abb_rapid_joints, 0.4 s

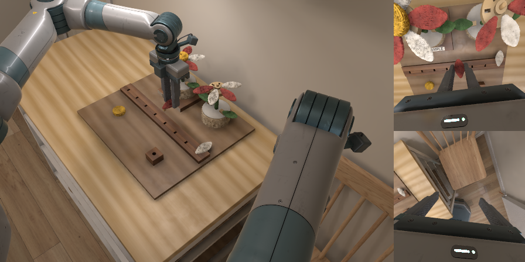R joints 108 5 -94 63 -73 96 -121, 681 29 278, 0 0 -100, 0 -100 0, 128. L joints 103 82 -102 108 92 -90 64, 481 549 111, 0 0 -100, 63 -78 0, 30. Torso joints 622. Base. Camera 495 -268 862, 6 67 -74, 100 -8 0
T_ROB_R: MoveAbsJ [108.5,4.8,-93.5,63.4,-72.7,96.4,-121.0], vmax, fine, tool0;
T_ROB_R: g_MoveTo 128.0;
T_ROB_L: MoveAbsJ [103.1,82.4,-102.1,107.6,91.8,-90.0,63.8], vmax, fine, tool0;
T_ROB_L: g_MoveTo 29.9;
Set_torso [621.6];
Set_base [0.0,0.0,0.0];

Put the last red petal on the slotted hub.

T_ROB_R: MoveAbsJ [108.5,4.8,-93.6,63.3,-72.7,96.4,-121.0], vmax, fine, tool0;
T_ROB_L: MoveAbsJ [111.8,74.1,-100.9,93.4,96.4,-99.6,70.7], vmax, fine, tool0;
T_ROB_L: g_MoveTo 19.9;
Set_base [-0.1,0.0,0.0];
